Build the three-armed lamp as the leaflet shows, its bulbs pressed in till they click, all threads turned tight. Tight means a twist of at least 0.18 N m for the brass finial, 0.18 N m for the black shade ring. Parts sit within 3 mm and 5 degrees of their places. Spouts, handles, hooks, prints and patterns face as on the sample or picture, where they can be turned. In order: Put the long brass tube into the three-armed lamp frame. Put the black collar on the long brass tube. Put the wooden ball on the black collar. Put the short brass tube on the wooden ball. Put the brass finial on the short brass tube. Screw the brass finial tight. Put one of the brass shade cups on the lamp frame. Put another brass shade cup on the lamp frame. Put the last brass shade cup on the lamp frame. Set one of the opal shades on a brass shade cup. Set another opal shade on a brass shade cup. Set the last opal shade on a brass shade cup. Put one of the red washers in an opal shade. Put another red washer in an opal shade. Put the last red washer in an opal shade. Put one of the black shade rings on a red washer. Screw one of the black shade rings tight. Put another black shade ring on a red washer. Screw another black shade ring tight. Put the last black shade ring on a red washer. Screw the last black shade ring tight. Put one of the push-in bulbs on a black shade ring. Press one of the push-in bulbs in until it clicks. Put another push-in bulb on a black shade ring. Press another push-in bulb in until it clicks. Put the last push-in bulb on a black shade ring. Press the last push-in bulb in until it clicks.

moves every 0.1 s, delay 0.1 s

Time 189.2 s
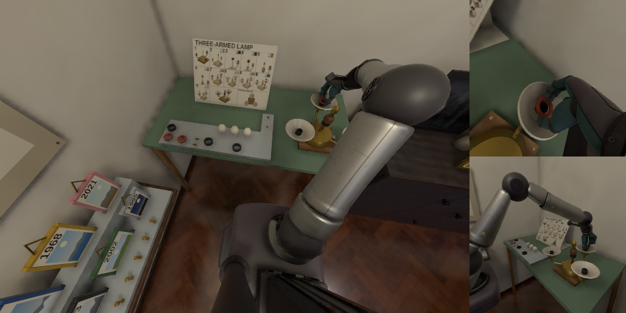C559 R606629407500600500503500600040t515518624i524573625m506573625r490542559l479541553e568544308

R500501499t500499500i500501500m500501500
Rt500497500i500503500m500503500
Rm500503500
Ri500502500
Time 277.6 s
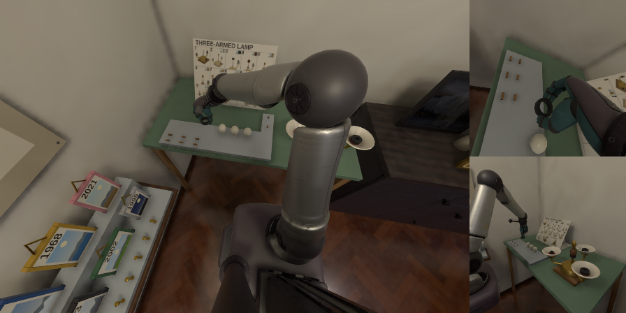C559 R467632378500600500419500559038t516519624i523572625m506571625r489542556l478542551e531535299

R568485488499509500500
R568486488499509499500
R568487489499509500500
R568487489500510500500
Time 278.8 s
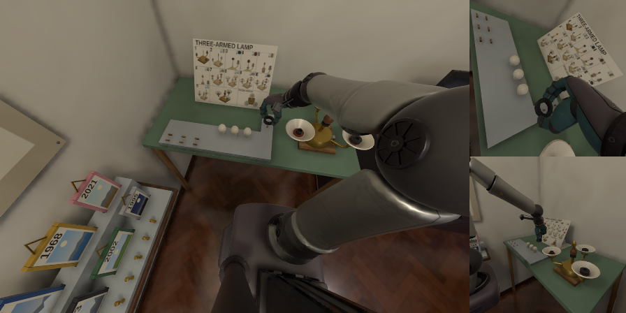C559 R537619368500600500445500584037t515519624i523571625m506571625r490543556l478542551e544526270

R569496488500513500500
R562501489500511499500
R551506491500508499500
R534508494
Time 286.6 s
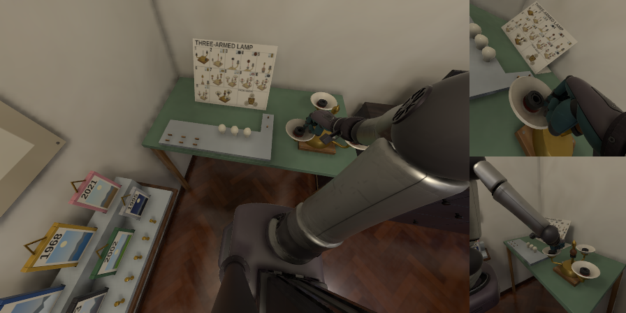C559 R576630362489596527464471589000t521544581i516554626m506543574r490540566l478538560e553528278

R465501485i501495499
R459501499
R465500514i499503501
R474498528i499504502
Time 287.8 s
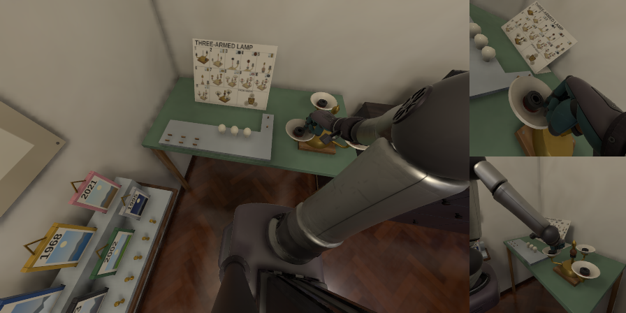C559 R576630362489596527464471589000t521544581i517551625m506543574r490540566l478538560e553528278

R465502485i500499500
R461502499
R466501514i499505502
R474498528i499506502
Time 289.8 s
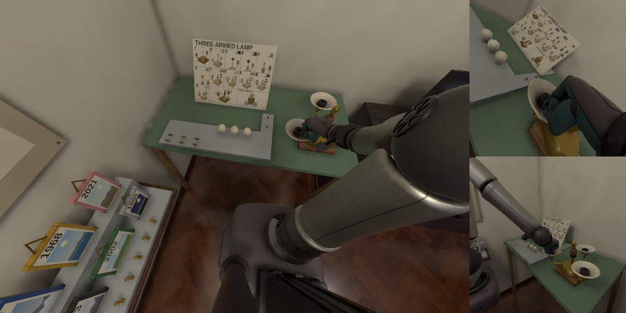C559 R568631357489596527464471589000t521544581i518542622m506543574r490540566l478538560e549527273

R480497532i499506502
R505499531i499507502
R528502522i499506502
R538503507i499503501
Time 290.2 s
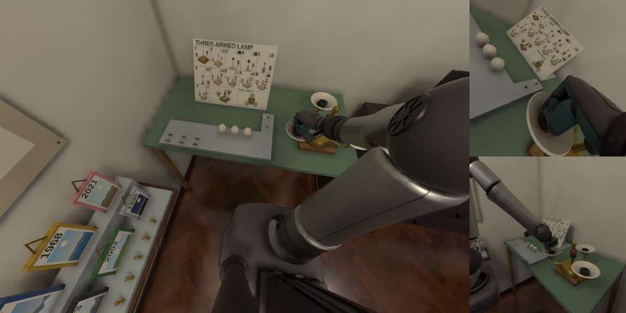C559 R563631366489596527463471588000t521544581i518546624m506543574r490540566l478538560e549527275

R539502493i499502501
R530498477
R520495467
R496498468i501496499
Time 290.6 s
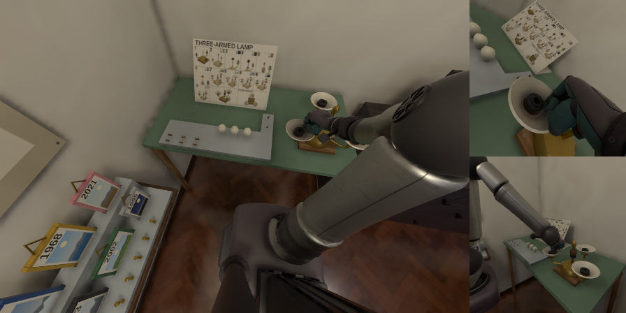C559 R575631364489596527464471589000t521544581i516554626m506543574r490540566l478538560e554528279

R473502476i501495498
R463504492
R462503506
R470499521i500502501
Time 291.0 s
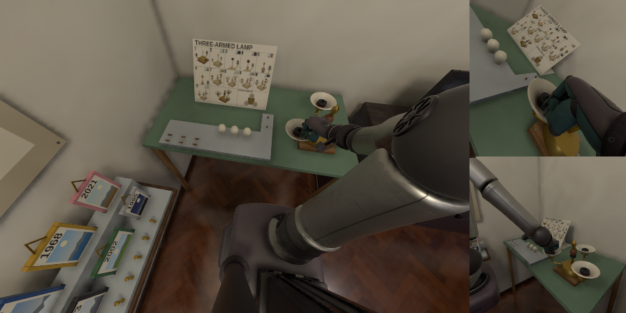C559 R568631357489596527464471589000t521543581i518542622m506543574r490540566l478538560e549527273

R477494531i499504502
R486489527i499505502
R495485516i499505502
R502486503496500499500i500503501
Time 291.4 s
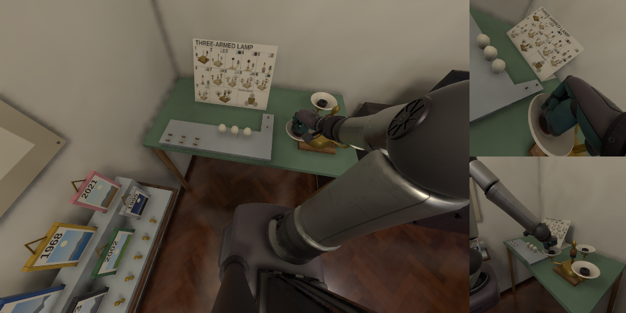C559 R561629365489596527464471589000t521543581i518545624m506543574r490540566l478538560e548527273

R508488497491499497500i500502501
R513490495486498495500
R516491494484497493500
R517491494484497492500
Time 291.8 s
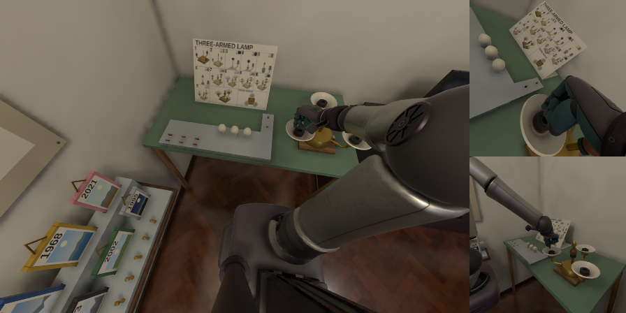C559 R564625365493598516461482590000t521544581i518548625m506543574r490540566l478538560e547526272

R515492494485498493500
R510495496490499495500
hold
hold
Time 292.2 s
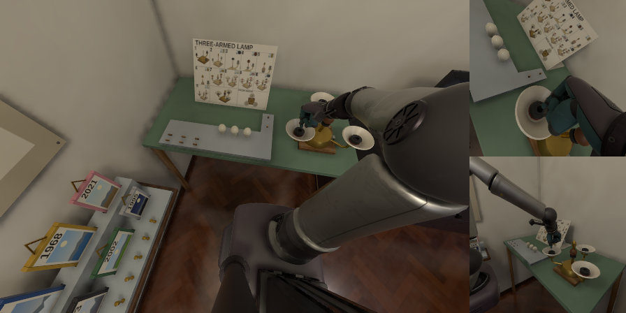C559 R568623363500600501458499591000t521544581i518548625m506543574r490540566l478538560e547526272

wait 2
Rt500501502i499503501m500500501
Rt499498517i499517504m500501511
Rt496481538i501538504m499512533
Rt495458541i504543501m499541547l501501500
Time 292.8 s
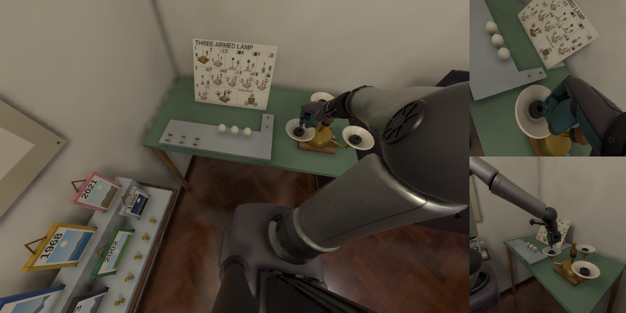C559 R568623362500600500458500591000t521544590i516558627m506543581r490540566l478538560e547527273

Rt495448525i506539496m500555537
Ri506525495m501549518
Rt499480498m501529503
Rt500492498m501512500
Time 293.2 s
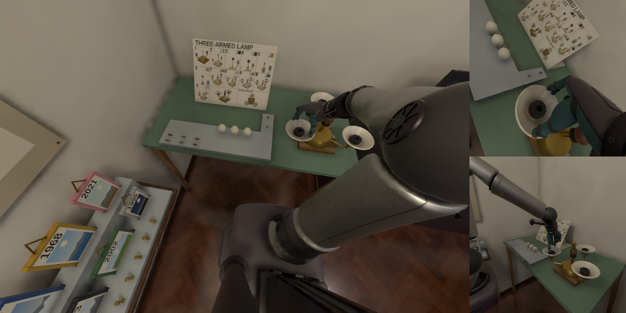C559 R568623362500600500458500591092t515493624i523601626m506599626r490540566l478539560e547527273

hold
hold
R500500499500499500500t500516501i500487501m500488500
R500501499500498500500
R501503499500497500500t500515501i500488500m500489500
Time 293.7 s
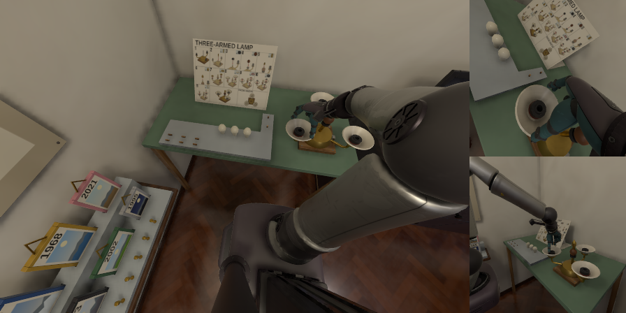C559 R568623362500600500458500591096t515491624i524603625m506604626r490540566l478539560e547527273

R501504499t500512500i500491500m500489500
R501505499500498500500t500513500i500489500m500488500
R500505499500498500500t500507500i500489500m500488500
R500506499500497500500t500504500i500491500m500490500
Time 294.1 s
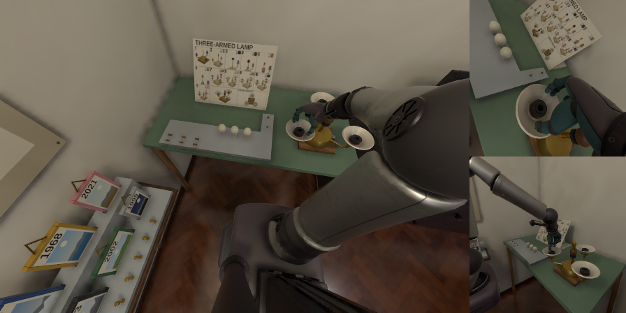C559 R569625362500600500456500590061t515510624i524586626m506587626r490540566l478539560e547527274

R500507499500497500500t500503500m500495500
R500508499500497500500m500496500
R500508499t500501500i500498500
R500508499500498500500t500510499i500494499m500493499r500500499l501500498
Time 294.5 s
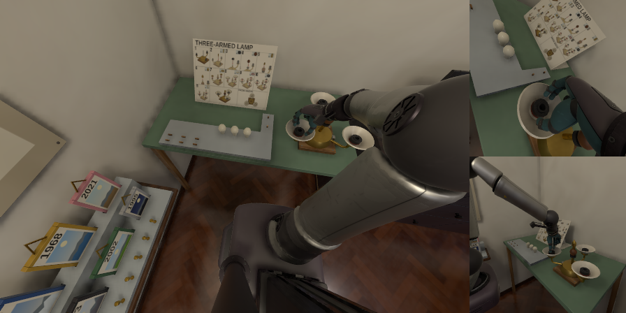C559 R568627362500600500453500588047t515515624i524577626m506578626r490540566l478539560e548527276

R500508499500498500500t500504499i500497499m500497499r501500500l501500500
R500507499t501513498i499493499m500493498r500500498l501500498
R500506499t500502500i500496500m500496500r500500501l500500501
R500504499500499500500t500499501i500500501m500500501
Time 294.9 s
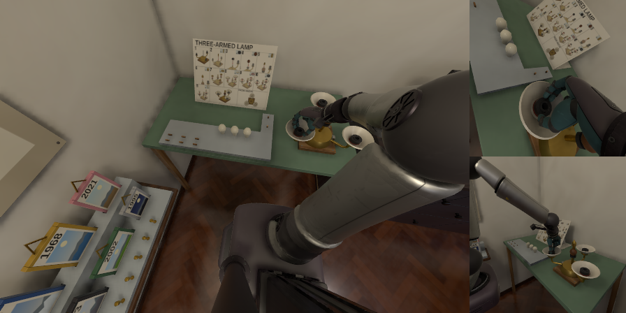C559 R568630362500600500451500587036t516522624i523573625m506573624r490540565l479539559e550528277

Rt500504500i500498500m500499500r500501500l500500501
Rr500500498l500500498
hold
Rt500507498m500497499r500500498
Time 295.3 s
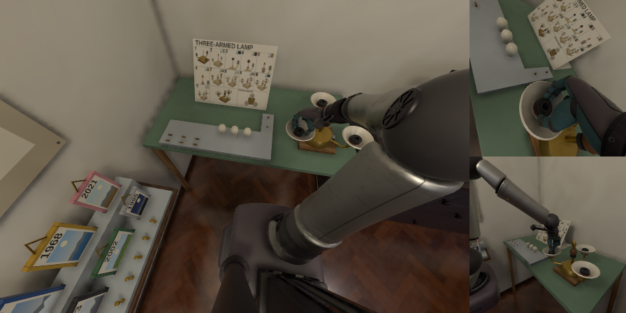C559 R568630363500600500450500587037t516521624i524573625m506573625r490540564l478539558e550528278

Rt500508498i499496499r500501498l501501498
R501502499500501500500t500509498m500496499r500501498
R501502499500504500500t500510498i499495499m500495499r500501498l500501498
R501501499500512500500t500511498i500494499
R500502499500520500500t500512498m500494499r500500498l500500499
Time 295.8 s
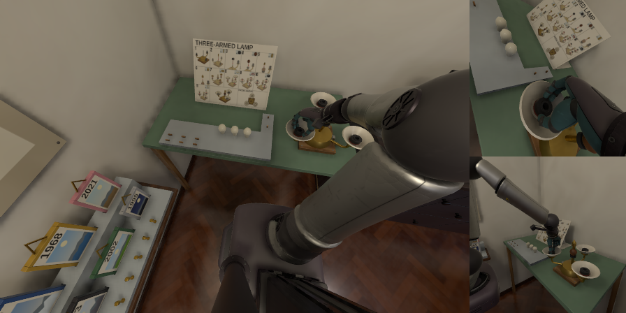C559 R568630363500600500452500588036t515522624i523573625m506573624r490541561l479540556e550528278

R500502499500527500500t501513498i499493499
R501502499500529500500t503515498m500493499l501500499
R501501499500530500500t505516497i498493499m499492498r500501499
R502502499500529500500t506517497m499491498l500500499
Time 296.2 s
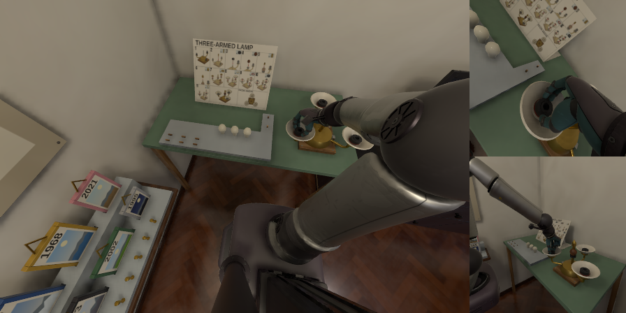C559 R568630363500600500479500598035t512522624i524572625m507574625r490541560l479540555e547527274

R502502499500521500500t507517496i498492498m499490497r500501499
R501502499500512500500t506513497i499494498m500493498
R501501499t502504500i499498500m500498500
R500502498t498495501i500502501m500504501r500499501
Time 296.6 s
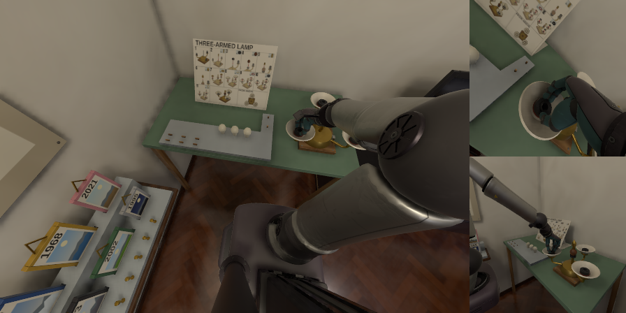C559 R569630363500600500501500600028t514528623i524570624m506571624r490542559l478540554e544526270

R500502498t497491501i500505501m500506501
Ri501505500m500506500
Rm500502500
Rt499493501i500502500
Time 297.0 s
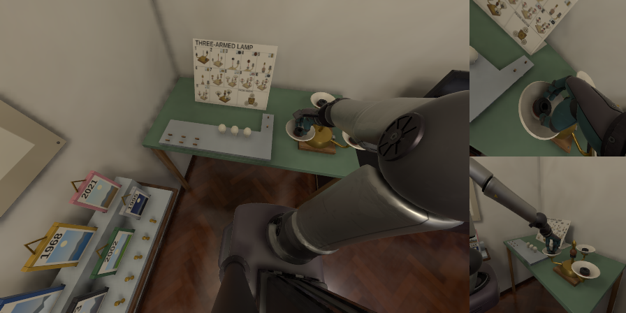C559 R568630362500600499502501600039t512522623i524575625m506577625r490541560l478540554e544526269

hold
Rt501498500l501500501
R499493500501499500500t502499500r500500502l501499502
R496482500500497500500t503499500r500499504l501498503
R485476503500493500500t502498500i500502500m500502500r500499505
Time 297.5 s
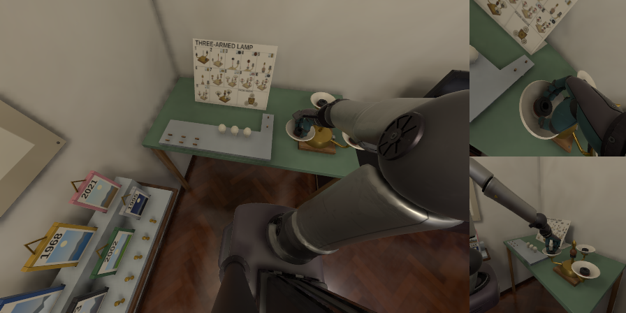C559 R568630362500600500502500600044t512518624i524577625m506576625r490541560l479540555e544526269

R467478506500487500500t502498500r500499503l500500502
R452487510500482500500r499500502l500500502
R443496511500479500500
R441504512500478501500
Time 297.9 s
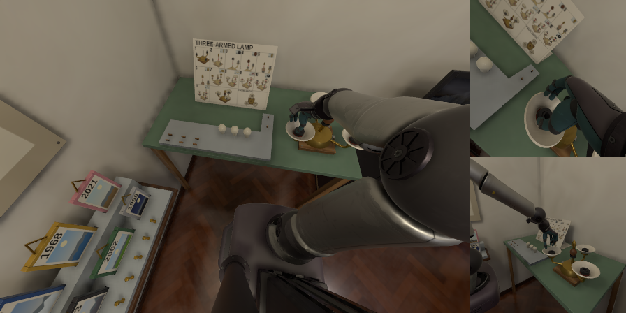C559 R559623364500600500489500599047t515516624i524578625m506578625r490540565l479539558e542526266

R440509512500478501500r500500501l500500501
R441513512500478501500
R441516512500478500500
R443518512501479500500
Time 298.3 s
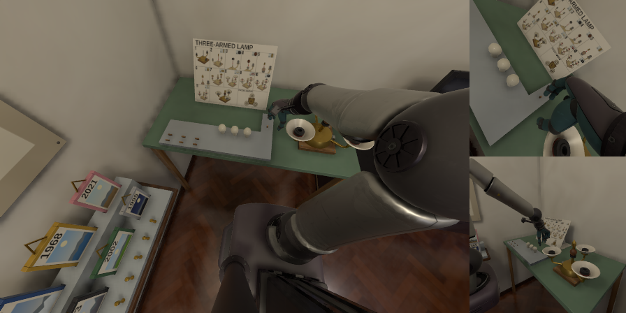C559 R539625369500600499464501593048t515516624i524578625m506578625r490540566l479539559e543526271

R445522511501479501500
R452523509500482501500
R463522507500488501500
R476517504500493500500
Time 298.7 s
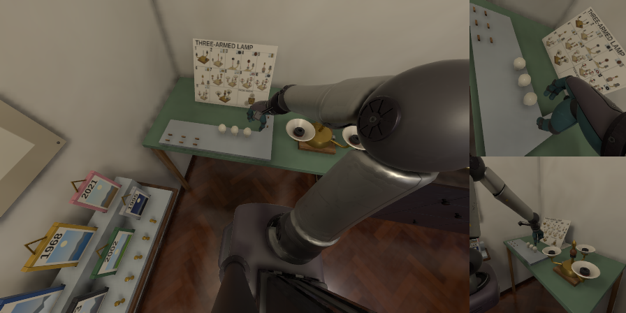C559 R520633373500600500442501582048t515516624i524578625m506578625r490540566l479539559e544528282

R488510501
hold
hold
hold
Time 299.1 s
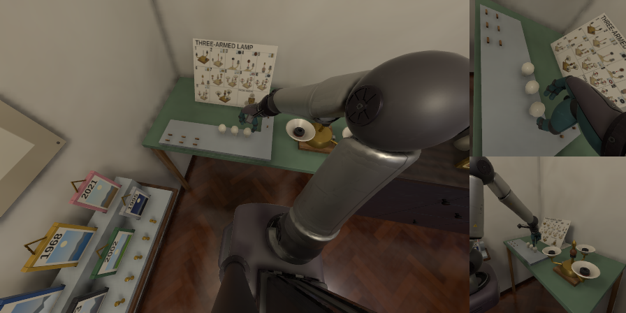C559 R514637374501600499437501578048t515516624i524578625m506578625r490540566l479539559e544530287

hold
hold
hold
R502499499
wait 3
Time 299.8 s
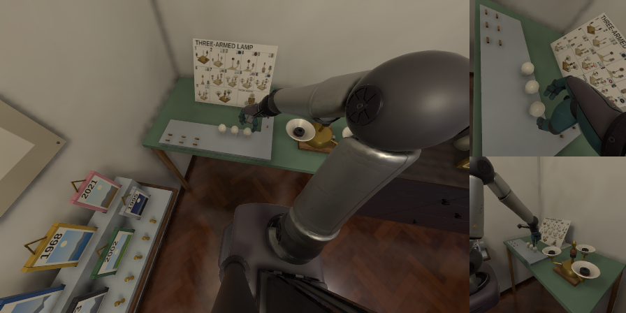C559 R514637374500600499437501578048t515516624i524578625m506578625r490540566l479539559e544530287

R500505499
R500511499501500501500
R500516499
R500516499
R500516499500500500500
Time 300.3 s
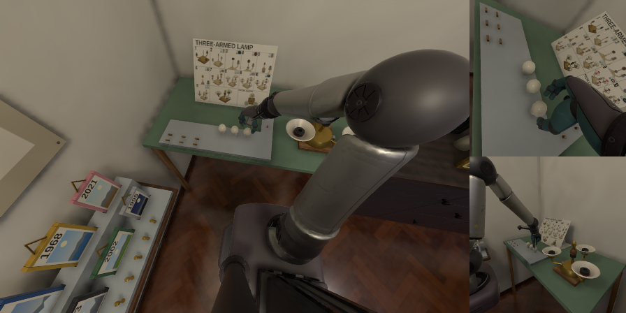C559 R514640374500600500437500578048t515516624i524578625m506578625r490540566l479539559e545530289

R500515499t500505500i500495500m500496500
R501511499
R501507499i500495500m500496500
Rt500504500i500495500m500496500
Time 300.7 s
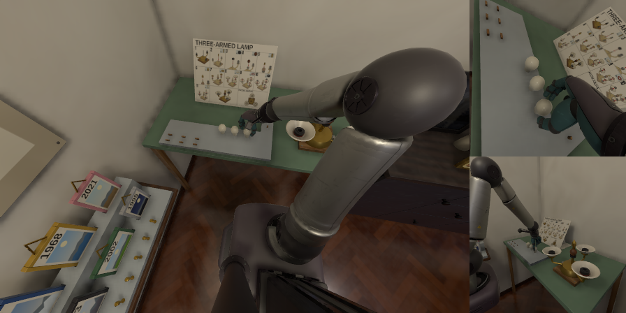C559 R514646374500600500437500578041t515519624i524575625m506575625r490540566l479539559e547532293

Ri500495500m500496500
Rt500503500i500495500m500496500
Rt500503500i500495500m500496500
Rt500499500i499500500m500496500
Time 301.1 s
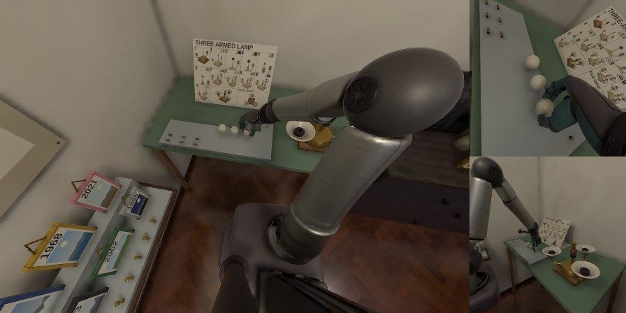C559 R514646374500600500437500578034t515521624i524570625m506571625r490540566l479539559e547532294

Rt500502500i499499500m501500500
Rt501507499i499497499m500499499r500500498l500501499
Rt501510498i500495499m500498499r500500497l501500497
R501496499t501507499i500496499m500498499l501501497
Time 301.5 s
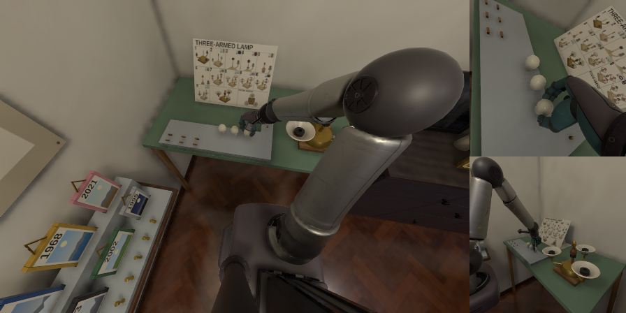C559 R514646374500600500437500578033t515521624i524569626m506570625r490540566l479539559e547532294

R501488499t500507499i500495499m500497499r500500497
R501480499i499495499r500500497l501501498
R503475500500501500500l500500498
R512471503500504500500t501508499r500500497l500500498
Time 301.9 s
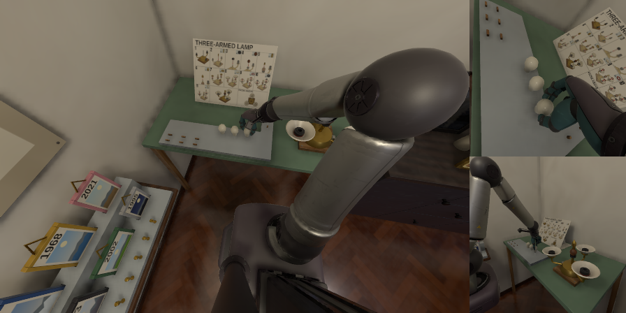C559 R514644374500600500437500578032t515522624i524569625m506570625r490540562l479540556e546531291

R527467509500508500500l500500498
R542465514500511500500r500501497l500501498
R554465518500514500500
R560468520500514500500r500501498l500501498
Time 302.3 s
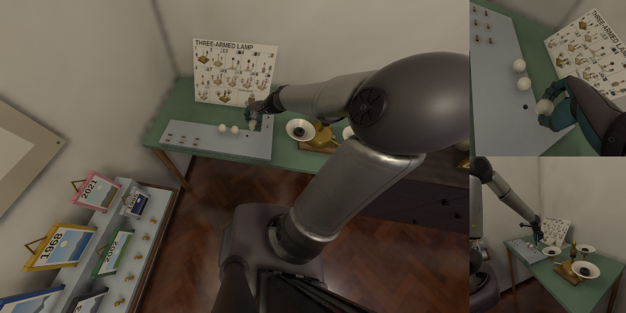C559 R521633377500600500443500582032t515522624i524569625m506570625r490540559l479540553e545529285

R563471521500515500500t501509498m500497499r500501498
R564474522499515500500l500501499
R565476522499515500500r500501499
R565477522500514500500
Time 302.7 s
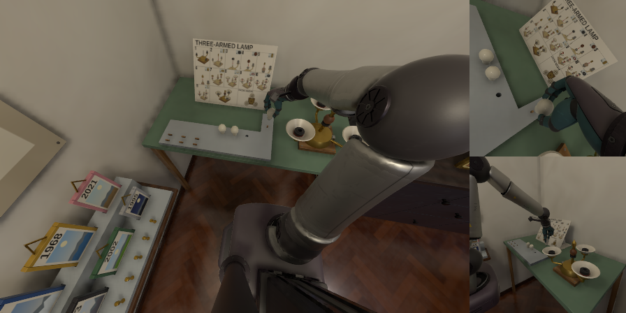C559 R541623384499600500458500591032t515522624i524569625m506570625r490541557l478541551e546529284

R565478522500514500500i499495499m500496499r499501499e506505516
R565480522500514499500t502509498r499501499
R566482522500515499500t502510498i499494499
R566484522500515499500
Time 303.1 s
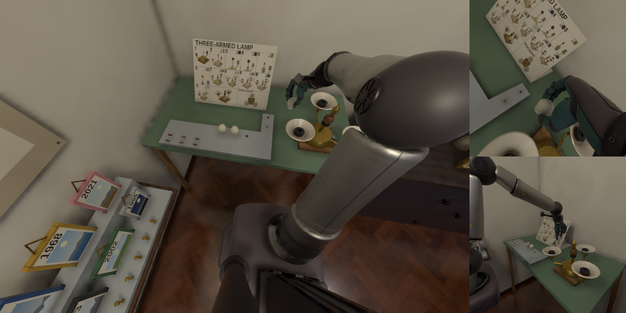C559 R563616392499600499474501597032t515522624i524569625m506569625r490542556l478542551e548530289

R567486523500515500500
R566490523500514500500
R567494523500514500500
R561500521500512500500
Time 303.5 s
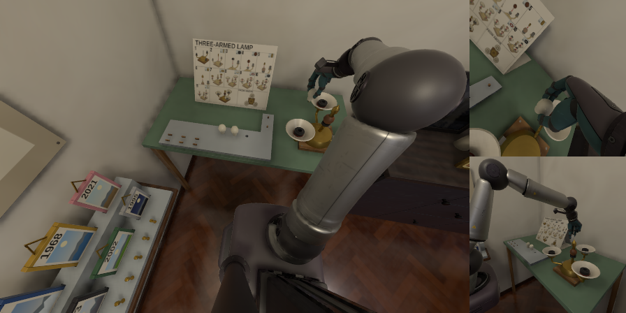C559 R586611400499600499491501600031t516522624i524569626m506569625r489543556l478542551e553535298

R550506517
R534508511
R518505505
R507501501501501499500
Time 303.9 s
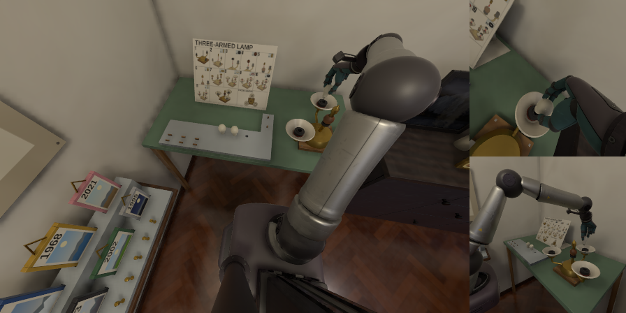C559 R604612407499600498502502600031t516522624i524569626m506569625r489543556l478542551e560541307

hold
hold
hold
Rt500510498
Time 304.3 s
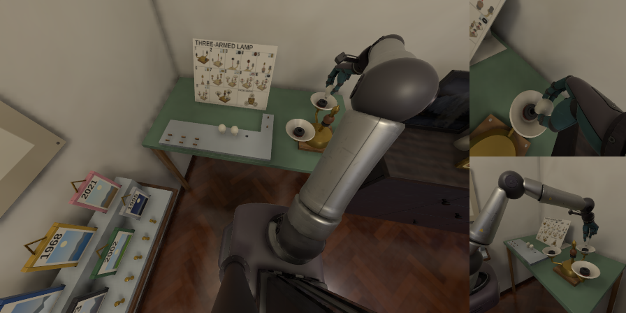C559 R606613407499600499503501600031t516522624i524569626m506569625r489543556l478542551e561542308

hold
R499499499
R498499499
hold
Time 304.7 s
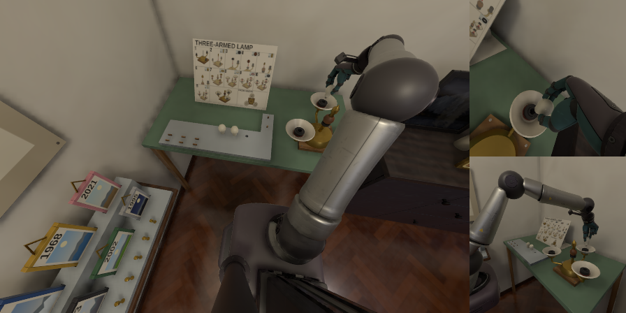C559 R606613407500600499503501600031t515523624i524569626m506569625r489543556l478542551e561542308

hold
R500500499
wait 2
R500506499499500501500
R500511499
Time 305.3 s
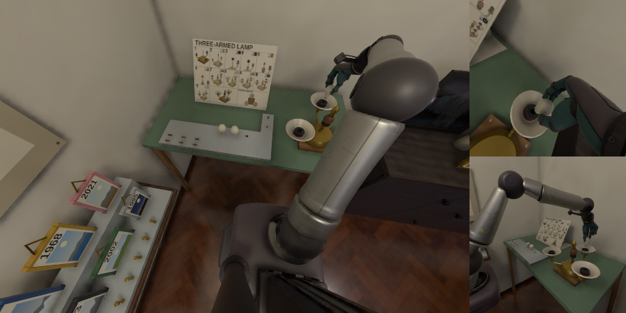C559 R605613407500600499503501600031t515523624i524569626m506569625r489543556l478542551e561542308

R500514499
R500513499499500500500
R500512499
R500511499t501507499i500496499m500497500
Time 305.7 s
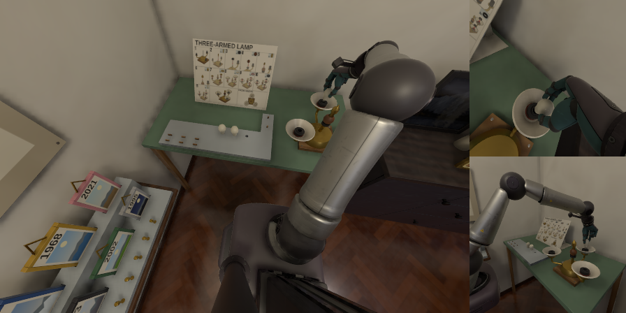C559 R605618407499600498503502600031t515523624i524569626m506569625r489543556l478542551e562543309

R500509499t500502500i500499500m500499500
R500506499t500499500i500501500m500501500
Rt500497500i500503500m500503500
Rt500497500i500503500m500504500
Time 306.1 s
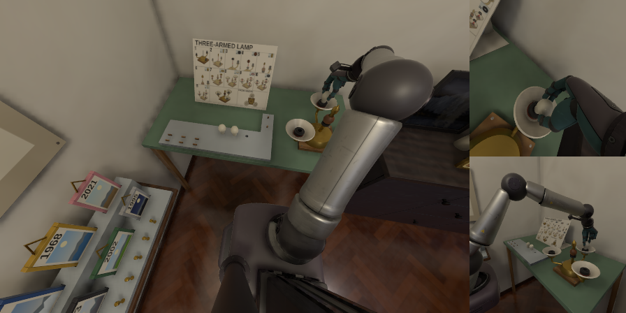C559 R605621407499600497503503600034t515521624i524570626m506570625r489543556l478542551e562544310

hold
Rt500499500i500504500r500500503l501498502
Ri500503500r500499504l501497503
Rr500498507l500498505
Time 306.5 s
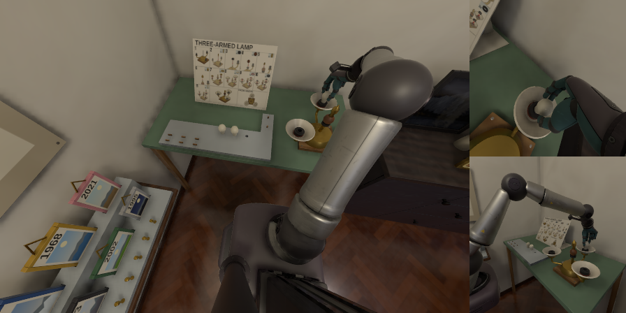C559 R605621407499600497503503600040t515519624i524574626m506574625r490542557l478541552e562544310

R500496498l500499504
R500492498501500500500r500500504
R500487498t500505500i500494500m500495500r500500504l501500504
R500485498502500499500
